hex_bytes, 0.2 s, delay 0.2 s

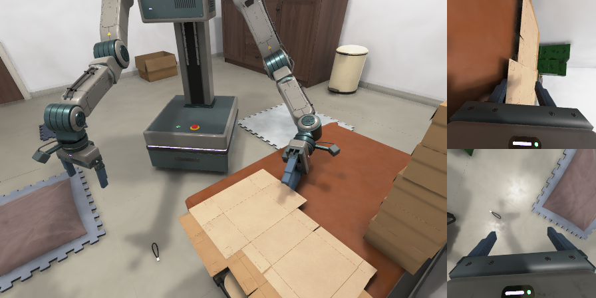R -437 455 521, -13 99 3, -94 -14 32, 110. L 160 455 459, -46 39 -80, -34 -91 -25, 58. Camera 844, -3 58 82, 100 5 0

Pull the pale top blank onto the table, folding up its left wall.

80080280080080080100081880E7C7800800800D0F
